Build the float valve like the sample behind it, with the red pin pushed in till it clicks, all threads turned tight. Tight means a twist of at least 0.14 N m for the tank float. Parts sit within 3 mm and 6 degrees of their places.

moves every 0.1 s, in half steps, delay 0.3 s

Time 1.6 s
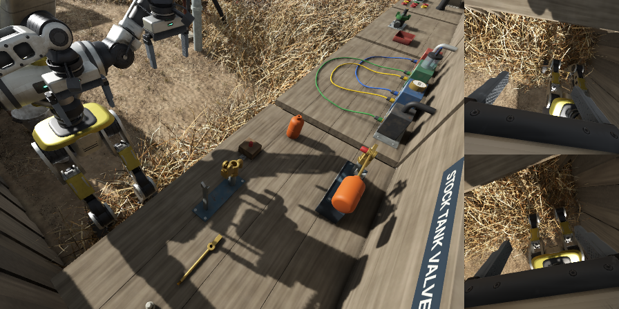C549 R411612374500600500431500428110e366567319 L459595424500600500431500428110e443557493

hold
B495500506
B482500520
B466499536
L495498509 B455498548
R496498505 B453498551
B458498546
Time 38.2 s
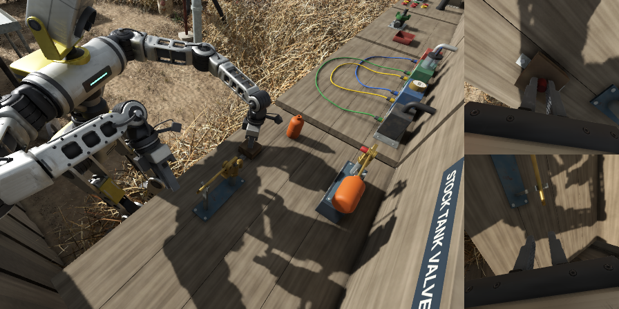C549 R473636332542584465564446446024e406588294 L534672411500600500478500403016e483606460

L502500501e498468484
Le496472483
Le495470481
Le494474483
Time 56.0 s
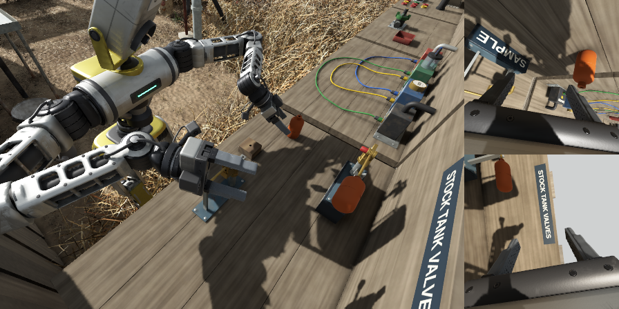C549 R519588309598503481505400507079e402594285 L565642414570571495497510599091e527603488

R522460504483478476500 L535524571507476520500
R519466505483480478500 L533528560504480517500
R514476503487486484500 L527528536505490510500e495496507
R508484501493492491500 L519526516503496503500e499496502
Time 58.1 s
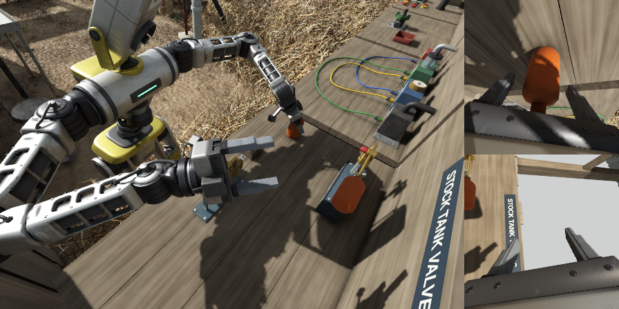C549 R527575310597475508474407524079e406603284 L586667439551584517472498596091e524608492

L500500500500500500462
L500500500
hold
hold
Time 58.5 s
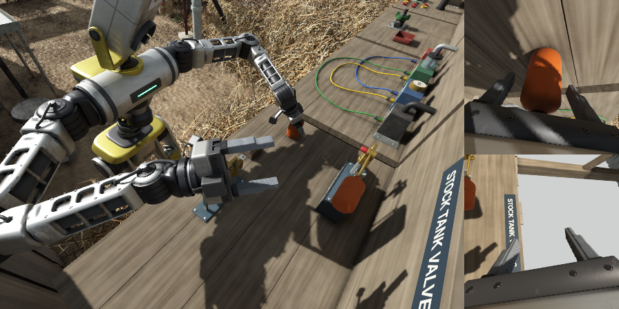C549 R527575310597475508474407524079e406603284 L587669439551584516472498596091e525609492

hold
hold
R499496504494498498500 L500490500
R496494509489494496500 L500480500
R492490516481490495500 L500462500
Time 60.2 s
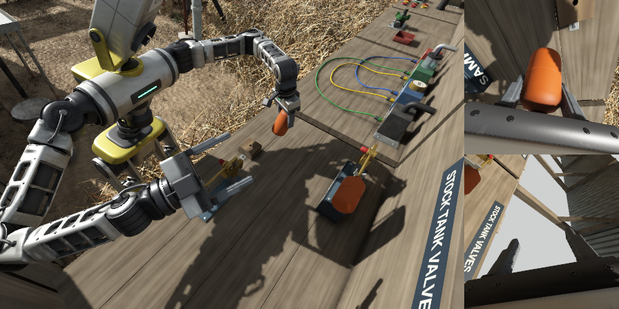C549 R510582316585469543447449568079e398629288 L560641413521598501459508591057e530599481

R455542495466496483500 L426458426484490526500e510480457
R455542495468496483500 L426462424484490526500
R455542493468496483500 L426466426482492525500
R455544493468496483500 L426474426482492525500
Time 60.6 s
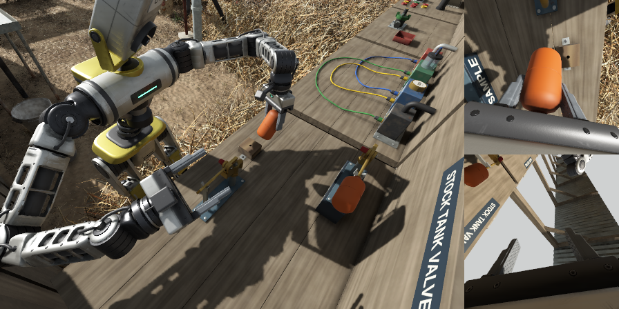C549 R499592315579470554440476576079e391638293 L543631396502599488451511587057e533596471

R455544495466496483500 L426480424484492526500
R455542495466496483500 L424490424484490526500e505504459
R455542495468496483500 L424496424482490525500e504508463
R455544495468496483500 L423504423482492525500e504516463
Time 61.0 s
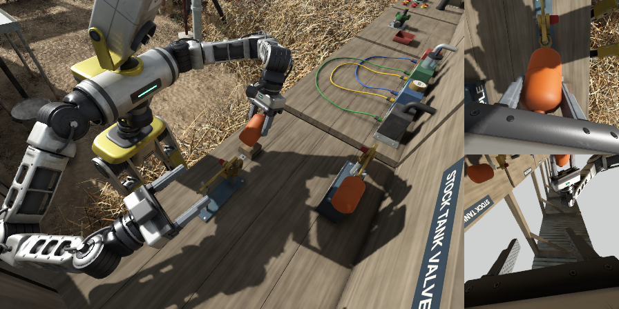C549 R489602314574475563436504577079e384644297 L527625379484596475443512582057e535596461

R455544493466494483500 L423510421482492525500
R455544493466494483500 L423512421482490525500
R455544493468496483500 L423514421482490525500
R453544493468496483500 L425512422482492525500
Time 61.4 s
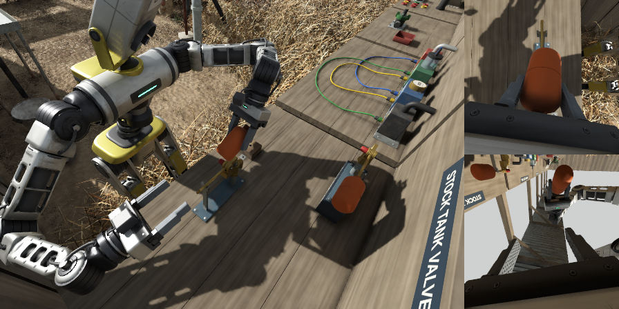C549 R479611312569482570436531570079e379647301 L510625362469587461436511576057e536599451

R453544493466496483500 L424512424482492525500e495528451
R458544492468496483500 L425512422482490525500
R462540494471496487500 L425512422482490525500
R472530495478498489500 L428512425484492524500
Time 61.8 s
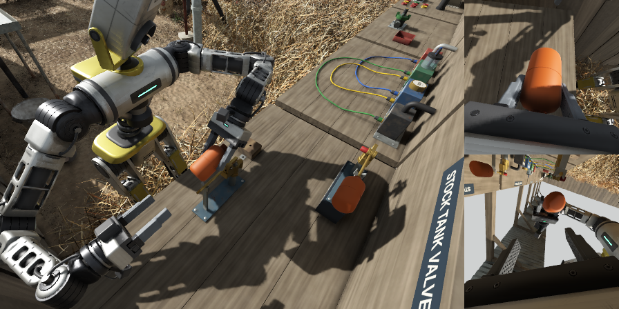C549 R467622310565493576441559555079e375649305 L491628342455571446428506569057e535606440

R482518497486498492500 L434512432485492522500
R492508499493498497500 L453508450488494515500
L474506468492496510500e491508479
L489504485e497500492
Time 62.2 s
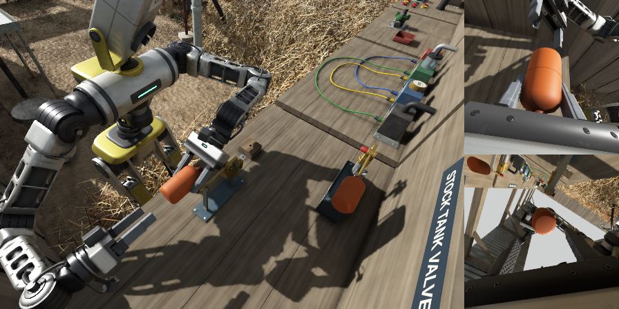C549 R462628309563499577445570545079e372651308 L477630328448557437424501564057e531614428

R500500500 Le499500497
hold
hold
hold
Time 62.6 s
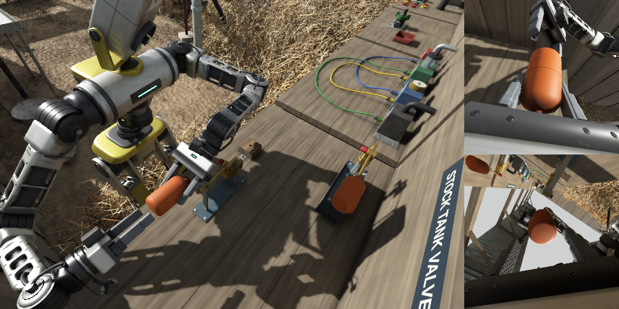C549 R461628309563500578445571544079e372651308 L473631323446552434422500563057e530615425

hold
hold
L503498499
hold
L500500500
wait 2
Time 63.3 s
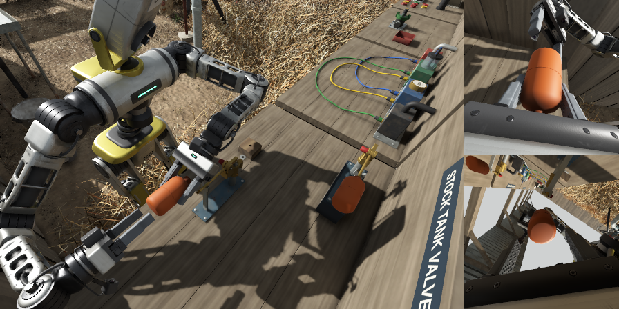C549 R461628309563500578445571544079e372651308 L473631323446553434422500563057e530615425

R504500506
R511500515
R522500526
R529500535
R532502540
R532500538500502500500
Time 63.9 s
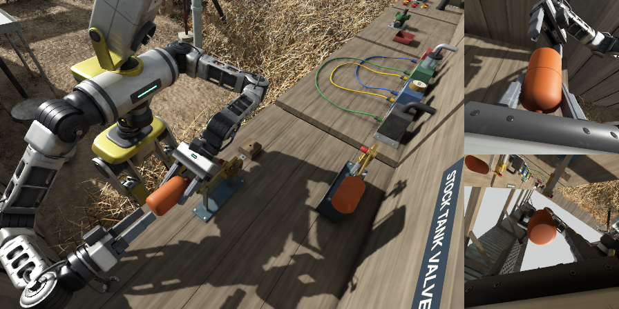C549 R463628312563500578445571544079e373652308 L473631323446553434422500563057e530615425

R524500526
R515500517
R507500509
R501500503
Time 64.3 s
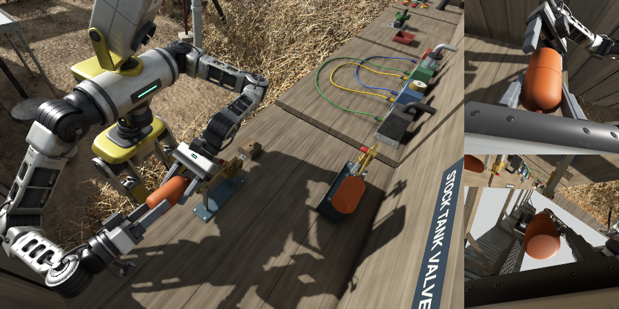C549 R470628320563500577445571545079e375653308 L473631323446553434422500563057e530615425

hold
R500500500500500500473
R500500500
hold
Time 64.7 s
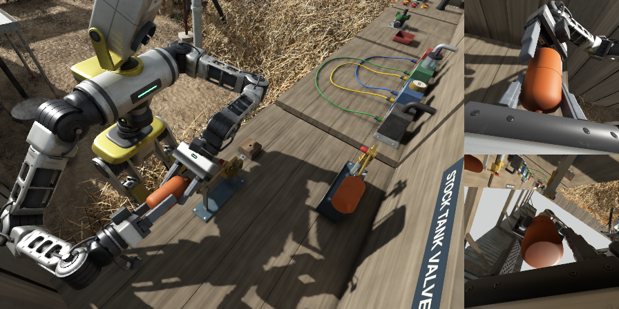C549 R471628321563500577445571545079e376654308 L473631323446553434422500563057e530615425

hold
hold
hold
L500500500500500500522
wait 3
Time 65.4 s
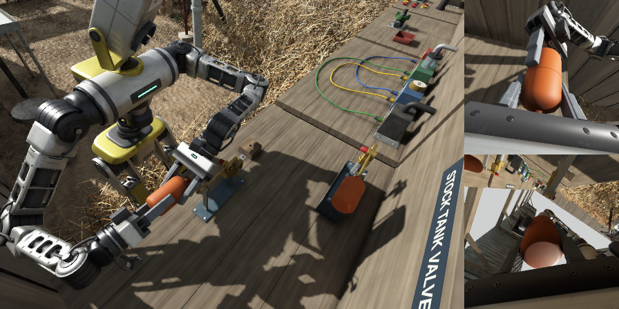C549 R471628321563500577445571545055e376654308 L473631323446553434422500563062e530615425

L504496506
L512490513
L522478526
L535466543
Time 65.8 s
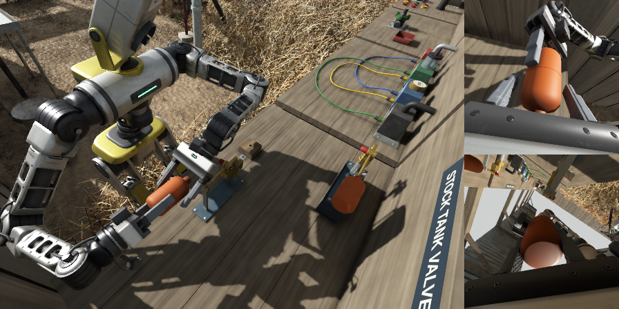C549 R471628321563500577445571545055e376654308 L474630324446553434422500563079e530615425

L544452553
L547442557
R501508496 L541444550
R503524493 L532454538500500500500
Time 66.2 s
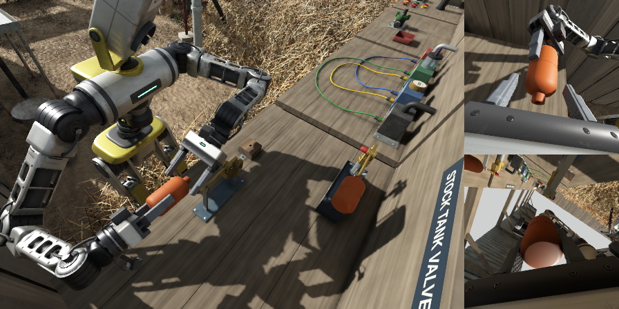C549 R471628321563500577445571545055e376654308 L480623332447553434422500563079e533613434

R504544484 L521468523
R506568479
R511568483
R515548495
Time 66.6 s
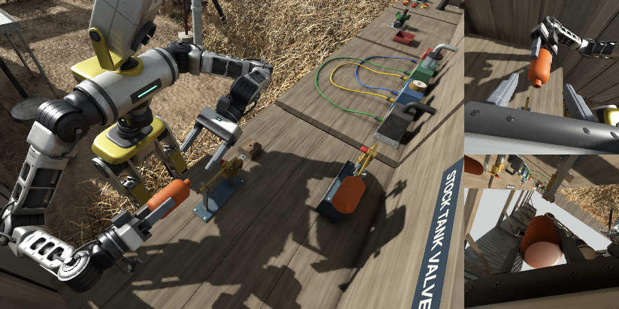C549 R472634320563500577445571545055e376655309 L488613341447553434422500563079e535610443

R515524506500500500500 L500500500
R511508511
R505502508500500500500
R503500503e499494497
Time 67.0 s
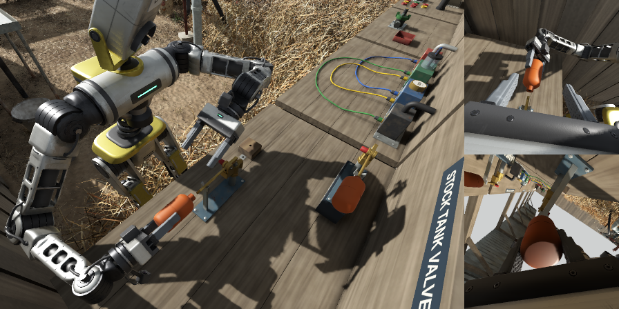C549 R475645318563500577445571545055e379659312 L488613341447553434422500563079e535610443

hold
hold
hold
R502500505
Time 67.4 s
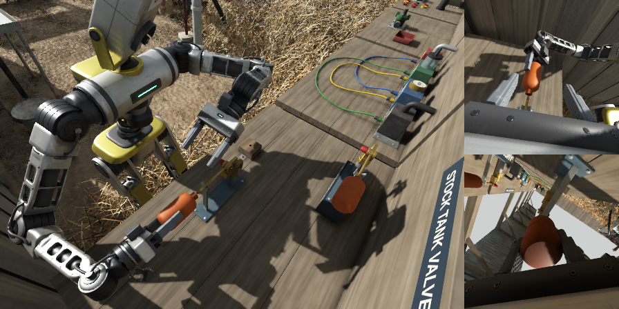C549 R476645319563500577445571545055e379658312 L488613341447553434422500563079e535609443

R505500508
R505500508
R504500506501500503500
R503500503513500516500
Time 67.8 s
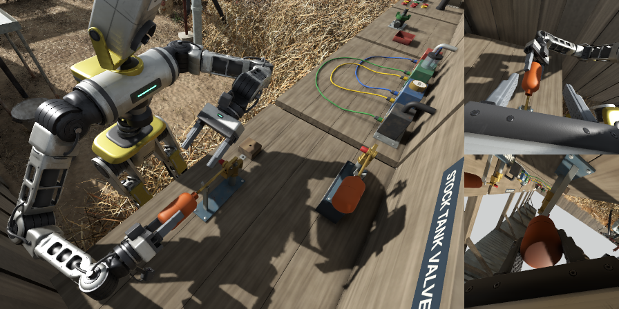C549 R476645320563500577445571545056e379658312 L488613341447553434422500563079e535609443

R501500503529500535500
R501500503547500557500
R503500503560500572500
R503500503566500579500
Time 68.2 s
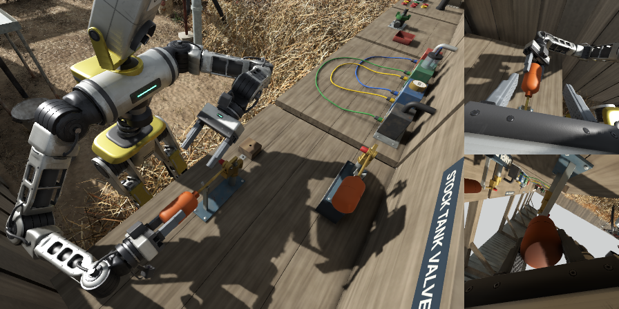C549 R477645320563500577437558552055e379657310 L488613341447553434422500563079e535609443

R503500503568500580500
R503500503568500580500
R503500503567500582500
R503500503567500582500
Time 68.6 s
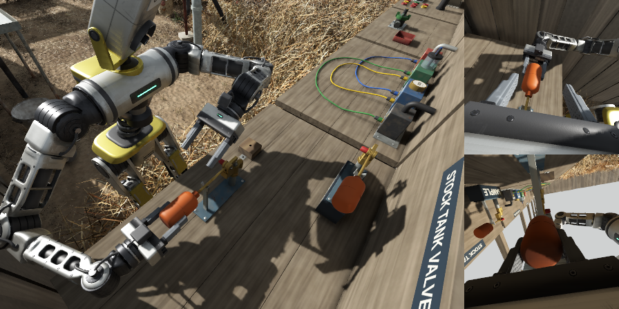C549 R477645320563500578424478561055e375649305 L488613341447553434422500563079e535609443

R503500503565500581500
R503500503565500581500
R503500503567500582500
R501500503567500582500
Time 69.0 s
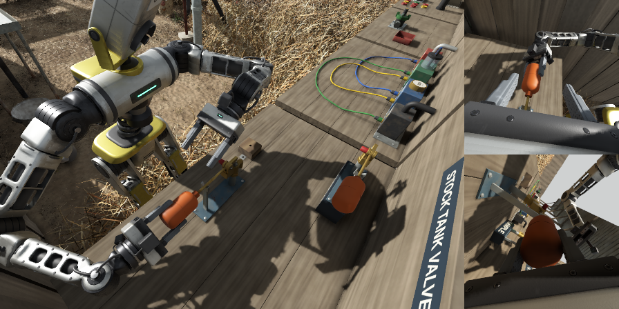C549 R477645320563500578453420538055e373640299 L488613341447553434422500563079e535609443

R501500503565500581500
R503500503565500581500
R503500503565500581500
R503500503565500581500
